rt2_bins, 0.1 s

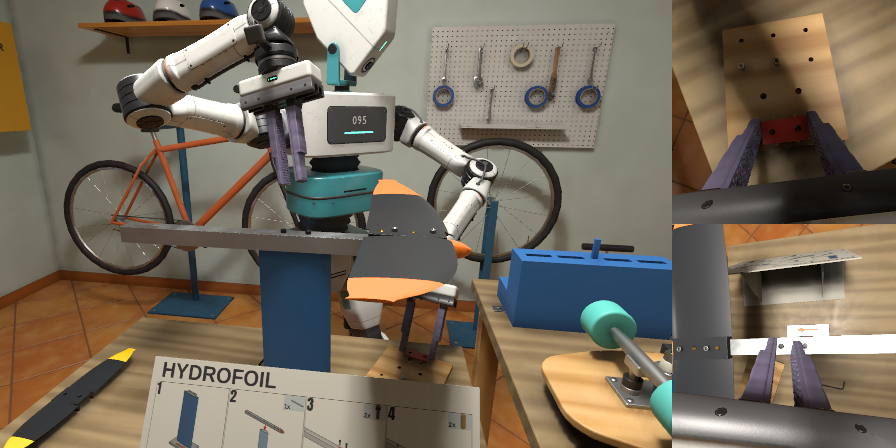R 457 -391 483, 33 -7 -94, -80 -55 -24, 18. L 452 -56 38, 21 -45 -87, -91 -42 0, 59. Base. Camera 1020 -719 588, -77 57 -27, 59 81 1

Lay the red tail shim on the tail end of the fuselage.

0 128 128 128 128 128 128 218 128 128 134 128 128 128 141 128 128 128
